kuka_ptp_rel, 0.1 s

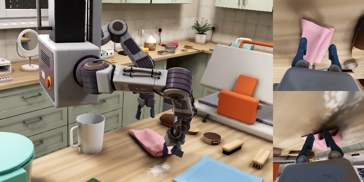R joints 99 44 43 101 28 -12 -120, 373 -190 29, 3 41 -91, -100 8 0, 24. L joints 114 -5 46 92 45 -22 -86, 375 36 97, 0 2 -100, 100 -4 0, 60. Torso joints 686. Base. Camera -307 -1177 671, 44 84 -31, 90 -44 6

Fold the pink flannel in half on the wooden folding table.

R: PTP_REL {A1 -0.08, A2 -0.02, A3 -0.02, A4 -0.09, A5 -0.05, A6 -0.01, A7 -0.06}
L: PTP_REL {A1 -0.01, A2 -0.03, A3 0.01, A4 -0.05, A5 0.00, A6 -0.02, A7 0.00}
